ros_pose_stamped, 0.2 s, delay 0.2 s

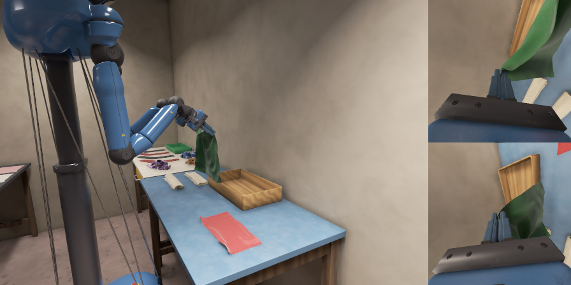R 512 -104 390, 77 5 -64, -64 5 -76, 6. L 511 123 403, 83 4 -56, -56 -4 -83, 2. Base. Camera 92 -1197 541, 36 92 -17, 93 -37 -4
right_pose: {position: {x: 0.5121, y: -0.1040, z: 0.3896}, orientation: {x: -0.630, y: 0.651, z: -0.275, w: 0.322}}
right_gripper: {position: 0.0060}
left_pose: {position: {x: 0.5109, y: 0.1228, z: 0.4030}, orientation: {x: -0.642, y: 0.604, z: -0.328, w: 0.338}}
left_gripper: {position: 0.0022}
base: {forward: 0.0000, left: 0.0000, turn_left: 0.000}

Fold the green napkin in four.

right_pose: {position: {x: 0.5066, y: -0.1023, z: 0.3970}, orientation: {x: -0.639, y: 0.643, z: -0.299, w: 0.298}}
right_gripper: {position: 0.0010}
left_pose: {position: {x: 0.5067, y: 0.1257, z: 0.3971}, orientation: {x: -0.625, y: 0.629, z: -0.328, w: 0.326}}
left_gripper: {position: 0.0031}
base: {forward: 0.0000, left: 0.0001, turn_left: 0.000}
